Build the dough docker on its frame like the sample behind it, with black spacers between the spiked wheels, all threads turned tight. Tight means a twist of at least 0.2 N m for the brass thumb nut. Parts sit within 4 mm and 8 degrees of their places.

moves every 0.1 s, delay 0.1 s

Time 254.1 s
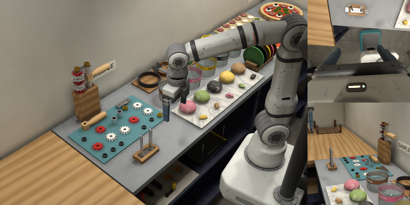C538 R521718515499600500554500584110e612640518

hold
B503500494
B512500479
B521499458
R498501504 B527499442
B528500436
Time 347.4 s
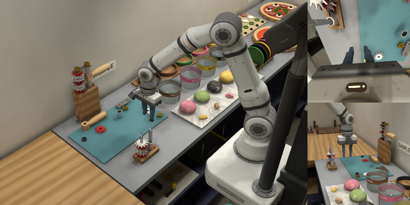C538 R495768566500600499425500566030e562651544

R507523538
R505517527
R503508514
R501503505
hold
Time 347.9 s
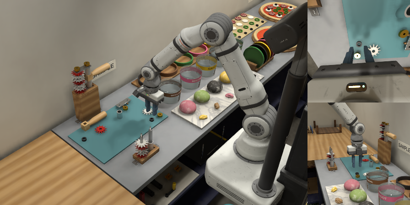C538 R498780586500600500425500566030e557656554

hold
R500508500
R501516500
R501523499
R500523500
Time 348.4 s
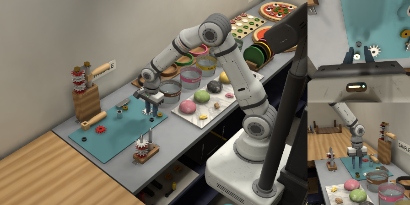C538 R499783586500600500425500566030e555657555

R501519499
R501512500
hold
R500501500
hold
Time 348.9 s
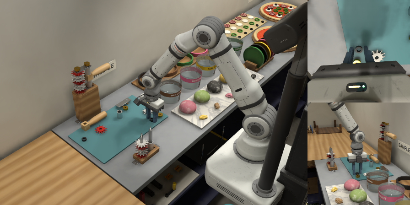C538 R499791586500600500425500566030e551661557

R500500500500500500486
hold
hold
hold
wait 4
R500488498
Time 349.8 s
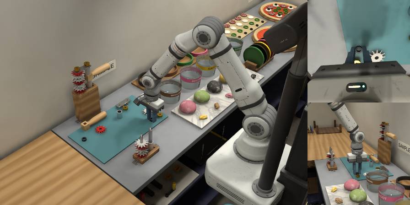C538 R499791586500600500425500566021e551661557

R499476494
R496467480
R494465467
R492466457
R492467454
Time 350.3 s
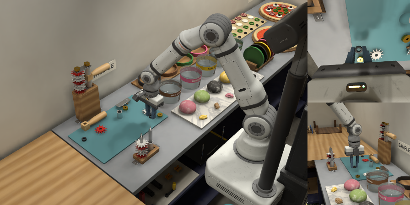C538 R497780579500600500425500566021e557655550

R491469453
R491470452
R491470452
R492470452
R491471452
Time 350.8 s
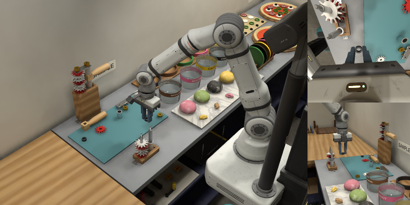C538 R493763554500600501425499566021e565648537

R491475451
R491484454
R492493459
R495505473
R498514487
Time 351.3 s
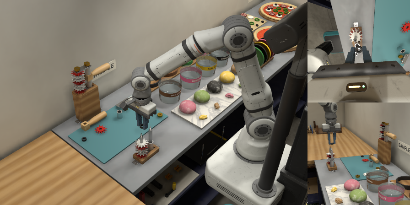C538 R489753531500600500425500566021e569646529

R499519497
R500518500
R500511500
R500504500
hold
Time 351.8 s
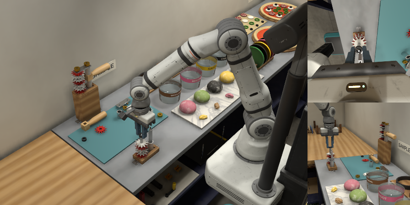C538 R489761527500600500425500566021e565648528

hold
hold
R500501500
R500504500
R500506500
R501505501
